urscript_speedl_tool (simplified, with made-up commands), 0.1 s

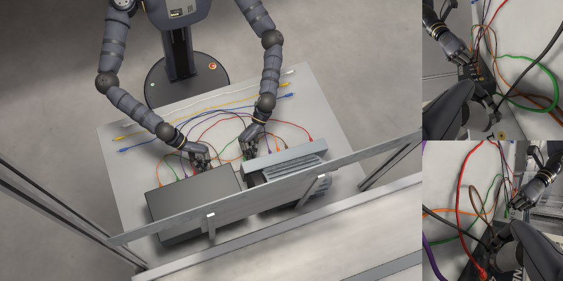R -58 1631 546, 24 64 -73, 93 6 35, 0, tips 17 36 125, 17 55 125, 6 44 70, -10 40 62, -21 40 56. L 141 1632 604, 25 64 -72, 96 -5 29, 0, tips 18 -37 124, 16 -55 125, 6 -44 70, -10 -40 63, -21 -40 56. Base. Camera 1688, -1 93 38, 100 2 0

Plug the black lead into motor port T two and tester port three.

right: speedl(in_tool([0.006, 0.006, 0.074, -0.01, 0.03, 0.00]), a=5)
right: rq_move(255)
right: set_thumb([-0.001, -0.011, 0.010])
right: set_index([-0.003, 0.010, 0.005])
right: set_middle([0.000, 0.000, 0.000])
right: set_ring([0.000, 0.000, 0.000])
right: set_little([0.000, 0.000, 0.000])
left: speedl(in_tool([0.009, -0.004, 0.069, 0.00, 0.03, 0.00]), a=5)
left: rq_move(255)
left: set_thumb([-0.001, 0.013, 0.005])
left: set_index([-0.008, -0.010, 0.000])
left: set_middle([0.000, 0.000, 0.000])
left: set_ring([0.000, 0.000, 0.000])
left: set_little([0.000, 0.000, 0.000])
set_base([0.000, 0.000, 0.00])
